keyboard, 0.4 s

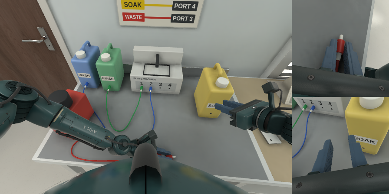R 272 391 314, -35 53 77, 91 1 41, 29. L 85 565 197, 82 57 3, 5 -2 -100, 14. Base. Head 0 48. Camera 582, 0 74 67, 100 0 0

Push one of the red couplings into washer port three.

L> a1 r17 w2 i1 q2 l1 x14
